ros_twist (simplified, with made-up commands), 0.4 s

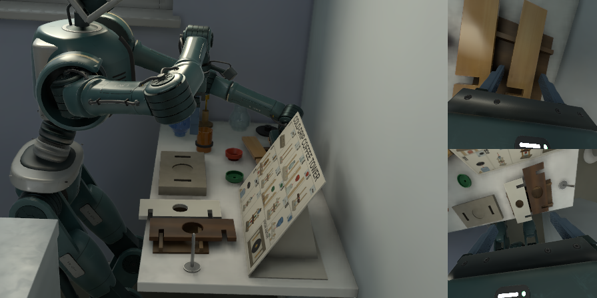R 325 -137 299, 0 0 -100, 0 -100 0, 110. L 631 254 28, 6 51 -86, 98 12 14, 72. Base. Camera 311 -1570 890, 6 90 -42, 100 -4 6

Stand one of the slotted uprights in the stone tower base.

right_twist: {linear: {x: 0.000, y: 0.000, z: 0.000}, angular: {x: 0.00, y: 0.00, z: 0.00}}
right_gripper: {position: 0.110}
left_twist: {linear: {x: 0.000, y: 0.000, z: 0.000}, angular: {x: 0.00, y: 0.00, z: 0.00}}
left_gripper: {position: 0.038}
cmd_vel: {linear: {x: 0.000, y: 0.000}, angular: {z: 0.000}}
